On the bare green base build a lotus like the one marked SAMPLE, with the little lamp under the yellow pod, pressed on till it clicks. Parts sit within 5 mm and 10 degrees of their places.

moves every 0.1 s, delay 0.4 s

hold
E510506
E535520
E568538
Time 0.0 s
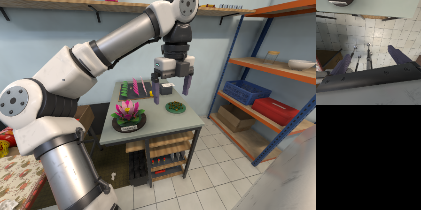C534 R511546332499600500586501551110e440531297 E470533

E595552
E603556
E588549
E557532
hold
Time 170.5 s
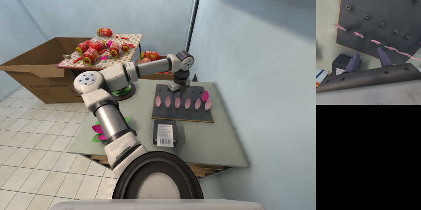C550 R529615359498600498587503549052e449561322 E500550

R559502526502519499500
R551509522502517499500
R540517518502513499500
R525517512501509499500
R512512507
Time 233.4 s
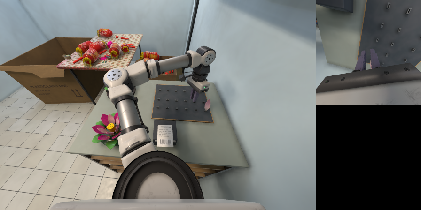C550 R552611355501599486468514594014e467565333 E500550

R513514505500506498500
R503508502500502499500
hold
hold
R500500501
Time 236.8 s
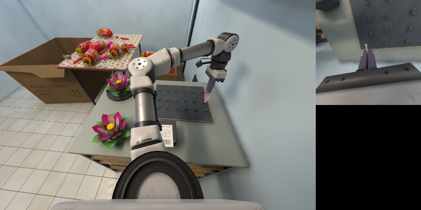C550 R568601360499599483499517599002e486557337 E500550

R432501482500483501500
R432501482500483501500
R432501482500483501500
R432501483500483501500
R432501483500483500500e457495437
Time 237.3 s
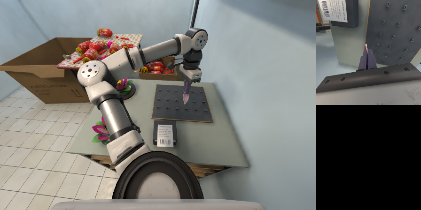C550 R531594350503599487468514594002e452553322 E500550

R432501483500483500500e462493432
R432501482500483500500e469498433
R433500483500483500500e474508437
R433500483500483500500e482500436
R432500483500483500500e489494436
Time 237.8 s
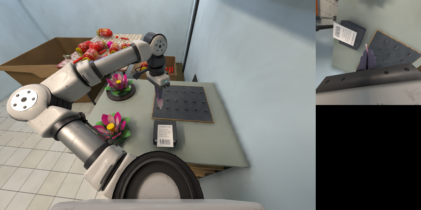C550 R500595341506599489444513582002e426554295 E500550

R432500483500483500500e494496441
R433500484500483500500
R434501484499484500500
R439505485499485500500e504493461
R447511487499487500500e505491468
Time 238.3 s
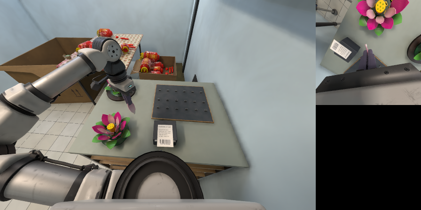C550 R466595332510599492422513561002e414553261 E500550

R461524491500490501500
R474536494500493500500
R486542498
R495539499
R500528500
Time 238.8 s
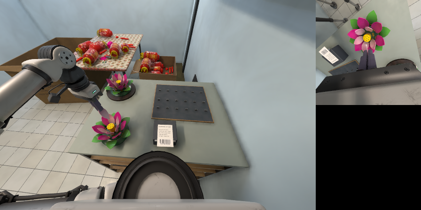C550 R432598323513599494408515536002e414553239 E500550

R500515500
R500505500
hold
hold
hold
